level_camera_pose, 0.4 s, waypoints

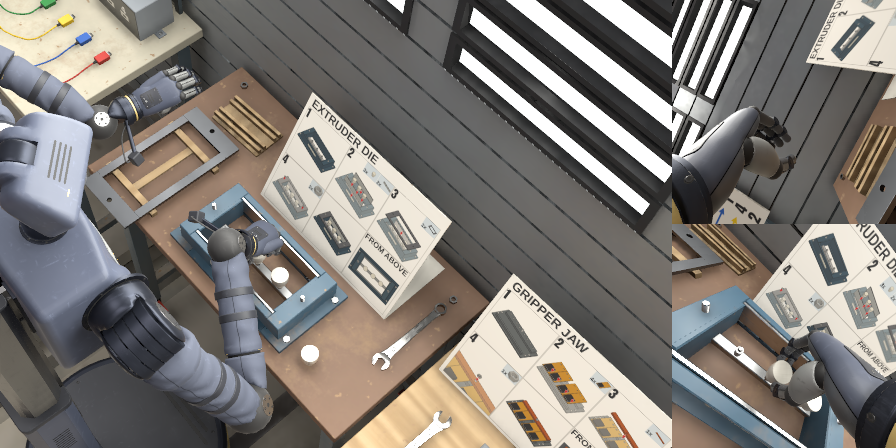R -70 1756 919, -1 100 0, 63 0 77, 31, tips 15 23 124, 24 69 125, 6 69 125, -10 41 57, -21 41 52. L -230 1624 1247, 46 57 68, -74 67 -6, 20, tips 15 -29 124, 21 -64 125, 4 -64 125, -12 -65 121, -28 -66 109. Base. Camera 2677, 5 87 49, 100 -6 0
R483939480499600500563500577031t500500500i500500500m500500500r500500500l500500500 L442906562546557568426567494020t500500500i500500500m500500500r500500500l500500500 B500500500

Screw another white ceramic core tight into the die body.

R482939480501600501585499553016t501514497i499493498m500492497r500502498l500501499 L442906562546557567426567494020
